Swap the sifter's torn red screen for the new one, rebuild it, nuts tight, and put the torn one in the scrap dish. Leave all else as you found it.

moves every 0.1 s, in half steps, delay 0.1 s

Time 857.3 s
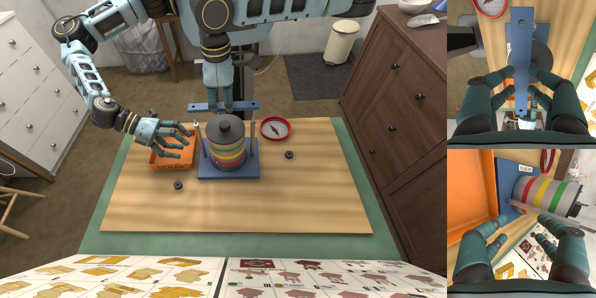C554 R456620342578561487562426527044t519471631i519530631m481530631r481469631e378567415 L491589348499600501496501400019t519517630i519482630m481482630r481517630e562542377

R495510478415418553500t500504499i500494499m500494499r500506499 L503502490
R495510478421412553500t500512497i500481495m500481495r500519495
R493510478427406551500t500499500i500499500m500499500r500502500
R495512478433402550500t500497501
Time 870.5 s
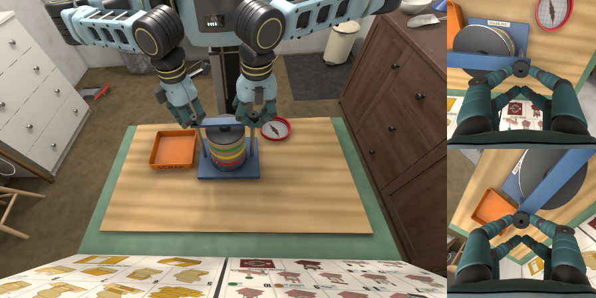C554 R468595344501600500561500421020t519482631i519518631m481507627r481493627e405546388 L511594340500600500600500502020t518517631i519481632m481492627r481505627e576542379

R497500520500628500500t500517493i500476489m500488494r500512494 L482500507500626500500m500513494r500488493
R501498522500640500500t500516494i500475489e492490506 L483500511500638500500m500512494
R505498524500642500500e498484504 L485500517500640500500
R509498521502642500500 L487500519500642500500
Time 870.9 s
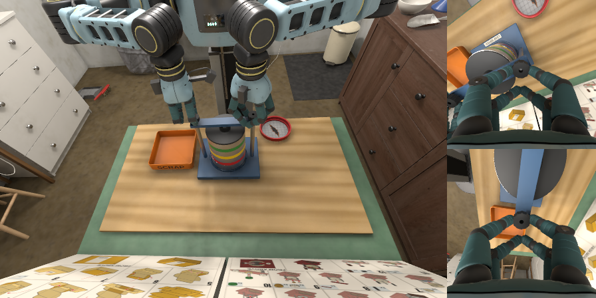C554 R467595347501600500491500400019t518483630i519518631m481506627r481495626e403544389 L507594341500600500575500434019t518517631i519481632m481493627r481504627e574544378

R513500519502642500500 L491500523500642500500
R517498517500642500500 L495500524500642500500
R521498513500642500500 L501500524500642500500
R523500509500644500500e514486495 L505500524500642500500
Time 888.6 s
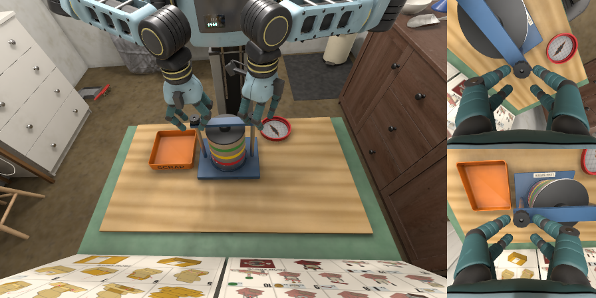C554 R472594342500600500599500515033t518476631i519525631m481524631r481476631e411533388 L514595343500600500544500590033t519525631i519475631m481476631r481524631e581550380

R519498515500356500500 L502498526500356502500
R515498517500356502500 L497498524500356500500
R511498521500358502500 L491498523500356500500
R507500522500358500500 L487498519500358500500
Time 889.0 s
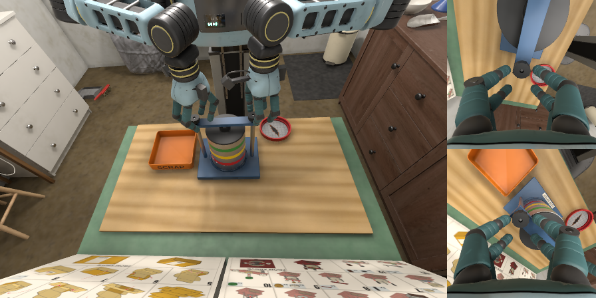C554 R475594345500600500552500585033t518476631i519525631m481524631r481476631e411536387 L514595347500600500459500591033t519525631i519475631m481476631r481524631e583550381

R501500524500358500500 L483498517500358500500e492486498
R497500524500356500500e488510503 L479498513500358500500e488488497
R493498524500356500500 L479498509500356500500e484488495
R487498521500358500500 L478498503500356502500
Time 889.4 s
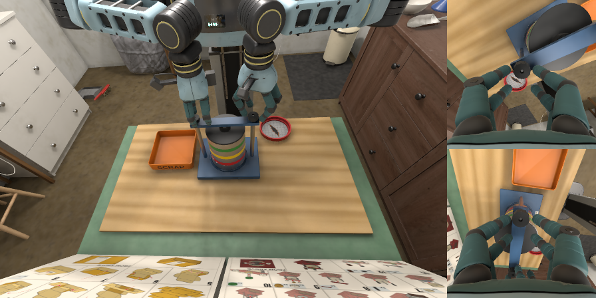C554 R476594348500600500468500595033t518476631i519525631m481524631r481476631e409538388 L511595350500600500404500527033t519525631i519475631m481476631r481524631e581548380

R485500519500358500500 L478498499500356502500
R481500513500358500500 L480498495500356500500
R481500511500356500500 L481500491500356500500
R478498505500356500500 L485500487500358500500
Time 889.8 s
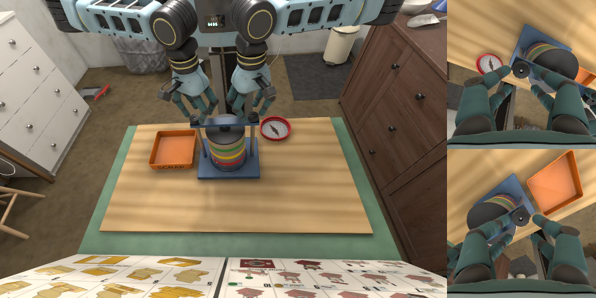C554 R473594351500600500407500536033t518476631i519525631m481524631r481476631e405541389 L508594349500600500418500443033t519525631i519475631m481476631r481524631e577547379

R478498501500358500500e484508507 L489498483500358500500
R480498495500358500500 L493498482500358500500
R481498491498358502500 L499498480500356500500
R483500489498356502500 L503498480500356500500
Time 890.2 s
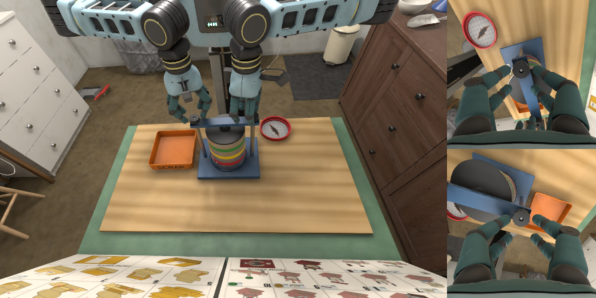C554 R469594351500600500412500452033t518476631i519525631m481524631r481476631e403543390 L506594346500600500491500400033t519525631i519475631m481476631r481524631e575546378

R487500485500356500500 L509498481498358502500
R491500483500356500500 L511498483498358502500e502490502
R495498480500358500500 L517498487500358500500e504486504
R501498480498358502500 L519498491500356500500
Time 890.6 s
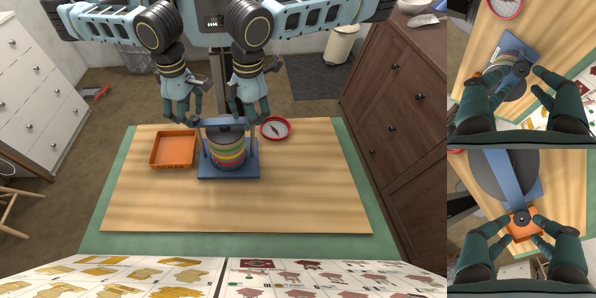C554 R467594348500600500481500402033t518476631i519525631m481524631r481476631e403545389 L507594342499600499570500429033t519525631i519475631m481476631r481524631e575544379

R505498482500358502500t500502500i500499500r500501500 L522498495500358500500t500498500i500502500m500502500r500498500
R507498486500382500500t500506500i500489500m500490500r500510500 L518500497500382502500t500489500i500506500m500505500r500495500
R507500492500422500500e512500493 L514500499500422502500m500505500r500495500
R504500498498460500500t500506500i500495500m500496500r500504500 L506498502500460500500t500494500i500506500m500505500r500495500
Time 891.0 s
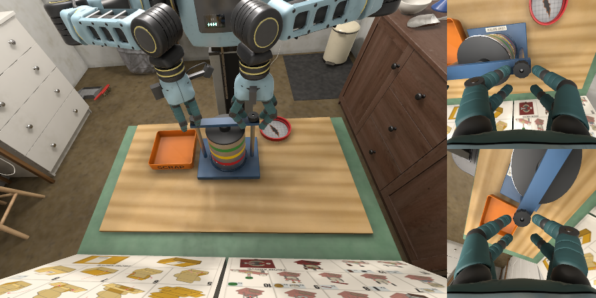C554 R467594344500600500557500418026t518479631i519521631m481520631r481480631e405547388 L510594341500600499600500501025t519519632i519478631m481478631r481522631e577543380

Rt500501499m500499500r500501500 L502498504t500500499i500501499m500505500r500495500
Rt500508497i500489496m500492497r500508497 Lm500505500r500495500
Rt500513495i500479491m500483493r500517493 Lt500493497i500508497m500505498r500495498
Rt500516493i500473487m500478489r500522489 Lt500486496i500517495m500513495r500487495
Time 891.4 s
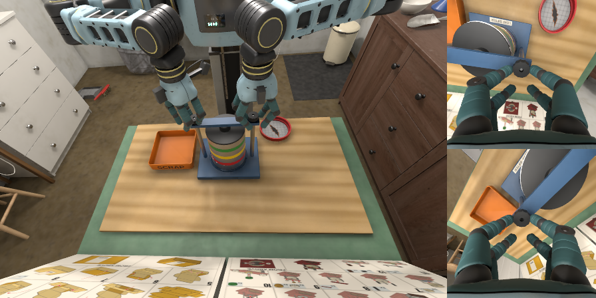C554 R468594344500600499565499424022t518482631i519520632m481513630r481487630e405546388 L511594340500600499599500512024t519520631i519479631m481484631r481516631e577543380

Rt500515494m500484492r500516492 Lt500481493i500525490m500520490r500480490
Rt500516494i500473488 Lt500481493i500526489m500518491r500482491
Rt500511497i500480493m500495498r500505498 Lm500511494r500489494
R500498504t500512496i500478492m500493497r500507497
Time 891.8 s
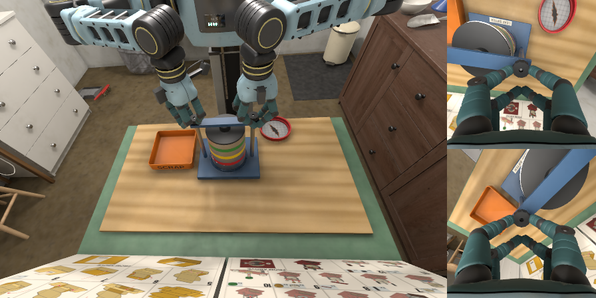C554 R468594344500600499565499424020t518483630i519518631m481506627r481494627e405546388 L511594340500600499599500512020t519517631i519481631m481494627r481506627e577543380

Rt500514495i500475490m500490496r500510496
R500498504t500510497i500482494m500497499r500503499
Rt501511496i500480492m500494498r500506498
Rt501513495i500478490m500492496r500508496
Rt500514495i500475489m500490495r500511495
R500498506500510500500t500516494i500473487m500488493r500512493 L496498504500510500500
R497498512500552500500r500512493 L490498505500552500500
R493498518500598500500 L482498505500598500500
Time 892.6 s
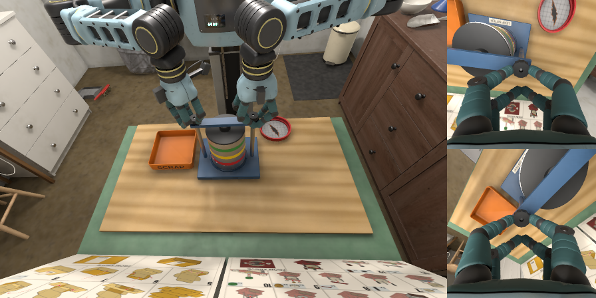C554 R468594344500600499558499419020t518483631i519518631m481506627r481495627e404546388 L511594340500600500600500502020t519517631i519481631m481494627r481506627e577543379

R493498524500630498500i500474488 L479498509500630500500
R498498528500642498500 L479498513500642500500
R502498528500644498500e494486506 L481498519500644500500
R508498526502644500500 L485498523498644500500
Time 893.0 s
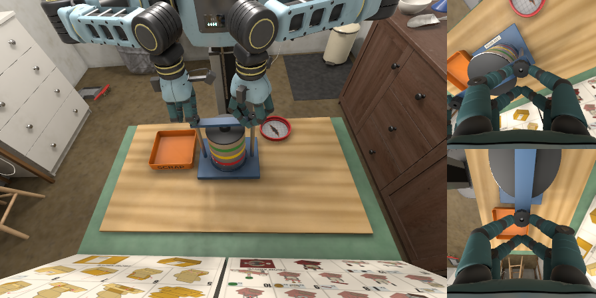C554 R467594348500600499480499402020t518483631i519518631m481506627r481495627e402545389 L507594342500600500570500428020t519517631i519481631m481494627r481506627e575544378

R511498523502644500500 L491498525498644500500
R515498521500642500500 L496498526500644500500
R519498517500642498500 L502498526500642498500
R521498513500642498500 L506498526500642498500
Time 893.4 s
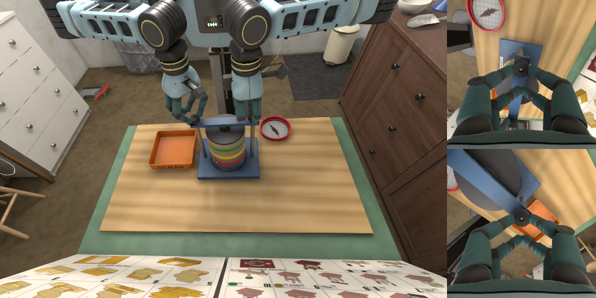C554 R469594351500600499412500452020t518483631i519518631m481506627r481495627e403543390 L505594346499600500490500401020t519517631i519481631m481494627r481506627e575546378

R523498509500644498500e518486493 L511498523498642498500
R522498505500644500500e520482493 L517498521500644500500
R522498499500644500500e522482493 L521498517500644500500
R520498495500644500500e522486493 L523498513500644500500
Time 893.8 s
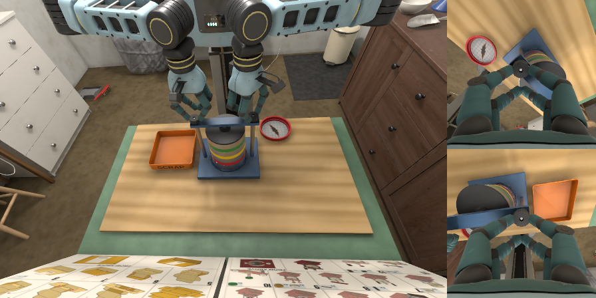C554 R473594351500600500407500537020t519482631i519518631m481506627r481495627e406540388 L507594349499600500417499444020t519517631i519481631m481494627r481506627e578548379

R517498489500644500500e524486493 L525498509498642498500
R513498487500644500500e524486493 L526498502498642498500
R509498483500644500500 L526498496498642500500
R505498482500644498500 L524498493500642500500
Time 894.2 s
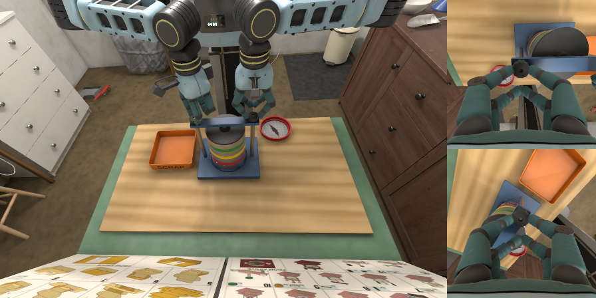C554 R476594348500600500469500595020t518481631i519517631m481506627r481495627e410537387 L511595350500600500404500528020t519517631i519481631m481494627r481506627e581549380

R501498482500644500500 L521498487500642500500
R495498482500644500500 L517498483498642498500e504500502
R491498483500644500500 L513498479498644500500
R485498487500644500500 L507498480498644500500
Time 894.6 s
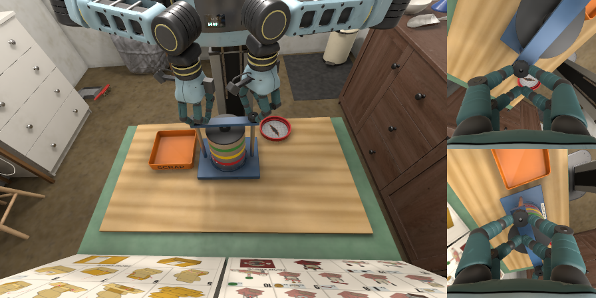C554 R475594344500600500553500585020t518481631i519517631m481506627r481495627e411535387 L514595347500600500460500592019t519517631i519481631m481494627r481506627e583550381

R481498489500644500500e500484506 L501498478498642500500
R480498493500644500500e498482508 L497498478498642500500
R478498499500644500500e495480510 L491498481498642500500
R478498503500634500500t500512496i500483493m500492496r500508496 L487498483498634500500t500487495i500518493m500507496r500493496
